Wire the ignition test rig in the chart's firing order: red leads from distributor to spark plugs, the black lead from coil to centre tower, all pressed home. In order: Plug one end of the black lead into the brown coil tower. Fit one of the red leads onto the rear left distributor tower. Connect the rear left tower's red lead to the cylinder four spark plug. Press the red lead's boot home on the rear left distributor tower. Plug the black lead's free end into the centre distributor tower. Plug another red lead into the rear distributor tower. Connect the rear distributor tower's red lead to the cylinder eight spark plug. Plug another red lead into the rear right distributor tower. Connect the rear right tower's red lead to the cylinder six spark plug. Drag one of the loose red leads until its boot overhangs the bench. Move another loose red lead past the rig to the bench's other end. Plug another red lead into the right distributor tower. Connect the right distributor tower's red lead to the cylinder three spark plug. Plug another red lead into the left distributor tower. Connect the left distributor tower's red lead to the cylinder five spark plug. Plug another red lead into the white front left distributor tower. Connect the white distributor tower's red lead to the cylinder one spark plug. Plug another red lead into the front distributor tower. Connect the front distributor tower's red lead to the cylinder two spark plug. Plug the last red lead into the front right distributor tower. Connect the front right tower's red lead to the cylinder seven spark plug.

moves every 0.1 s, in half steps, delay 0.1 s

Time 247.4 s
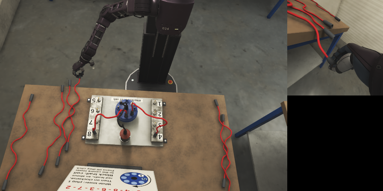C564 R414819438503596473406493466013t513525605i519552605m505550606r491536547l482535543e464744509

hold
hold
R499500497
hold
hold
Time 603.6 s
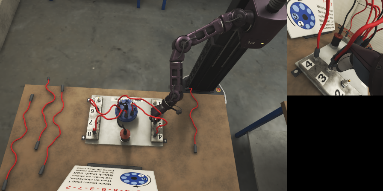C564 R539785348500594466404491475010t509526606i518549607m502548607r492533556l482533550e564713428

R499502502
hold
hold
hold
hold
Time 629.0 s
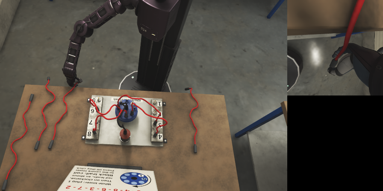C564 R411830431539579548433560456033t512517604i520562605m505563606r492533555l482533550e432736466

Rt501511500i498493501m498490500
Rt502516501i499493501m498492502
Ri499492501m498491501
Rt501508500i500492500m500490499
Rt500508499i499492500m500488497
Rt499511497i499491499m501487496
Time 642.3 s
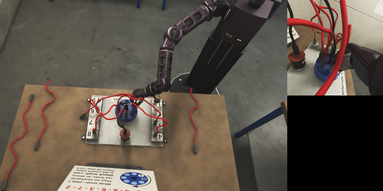C564 R508766365478591465404487525009t512527606i518547607m502549607r492533555l482533550e553709438

R504520500
R506516501
R504510500
R504504500
hold
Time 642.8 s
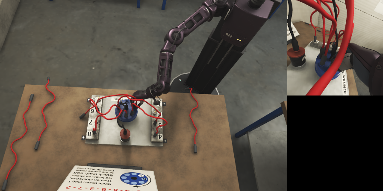C564 R508771365479591465404487525009t512527606i518547607m502549607r492533555l482533550e555710437

R502500501
R501500503
hold
R501500503
hold
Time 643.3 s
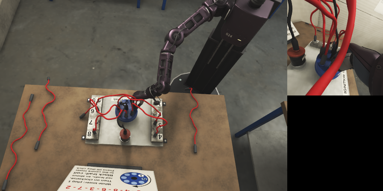C564 R508772365479591465404487525009t512527606i518547607m502549607r492533555l482533550e555711437

hold
R501502498509502491500
R499508497512502483500
R500514496509502484500
R501520498
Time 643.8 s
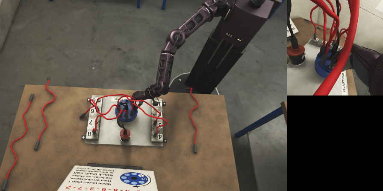C564 R508773365485594470404493525009t512527606i518547607m502549607r492533555l482533550e558712433

R504524500t498512497
R504528500t498517495
Rt498522492
Rt499528489
R505514498t499532485m502489495
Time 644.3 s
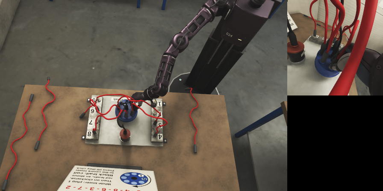C564 R508775365486594470404494526009t513526606i518547607m502548606r492533555l482533550e561714431

Rt499535483
hold
hold
R502512501
hold
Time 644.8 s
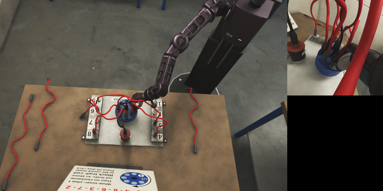C564 R508776364486595470404494526008t512529605i518549607m503552607r492533555l482533550e561714431

hold
R502510501
R504504502
R504496502
R504492502
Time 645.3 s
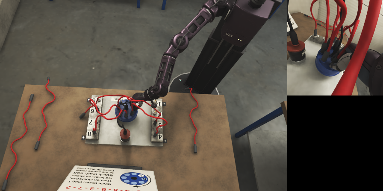C564 R508776364487595471404494526008t512530605i518549607m503552607r492533555l482533550e560714432

R504490502
R503490503
hold
hold
Rt496503499i499492498m501489496
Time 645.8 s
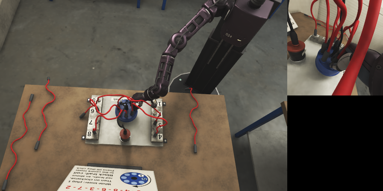C564 R508775364487595471403494526009t512530605i518549607m503552608r492533555l482533550e559713433

R504492506t499501500i500497500m500496499
R511478525498496499500t500499500i500501500m500501500
R521462545497494497500t500500499i499504500m499505500
R529450566494494495500t500498499i499505500m499507500
R541454574494492493500t500487499i499514498m500514499e436456594
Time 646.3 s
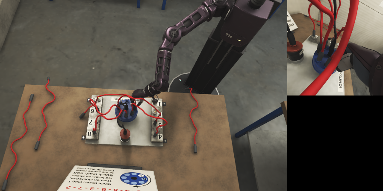C564 R511769372489594468403496523015t512527605i517553607m502555608r492533555l482533550e549708444

R546460573495492491500t500489499i501512498m502508498e448460591
R546466563i502506498m503504498e464462574
R539472549497498497500i502500499e478464549
R526484529e489470524
R513492515t501500500i501499500m501499500e495482511
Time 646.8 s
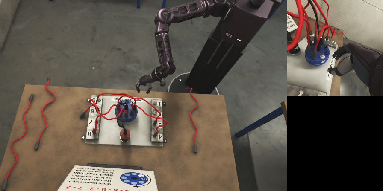C564 R519762385493593465402500520035t512516604i519563605m505563606r492533555l482533550e540700459

R506500507e498486504
Re500492500
R503500499
hold
hold
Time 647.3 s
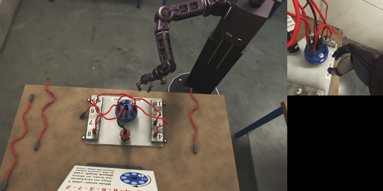C564 R520762386494593465402501520034t513516604i520563605m505562606r492533555l482533550e540697460

hold
R481510469500504500500
R460522438499506502500
R454530422499508502500
R463528431499508502500
R473526444
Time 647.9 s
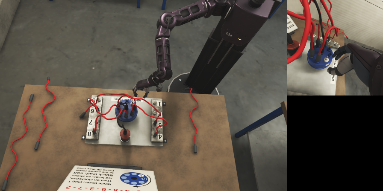C564 R513766375492593465403501524034t513516604i520563605m505562606r492533555l482533550e547703446

R481524459498502504500
R490522469
R495518476
hold
R502502496
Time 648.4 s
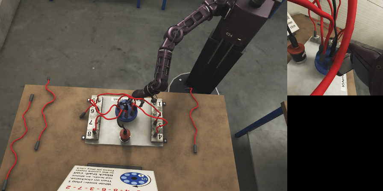C564 R509772366491593465403500525034t513516604i520563605m505562606r492533555l482533550e554708437

R502498501
R502498501
hold
hold
Rt501511500i498492500m498490500
Rt501517501i498493501m497492502
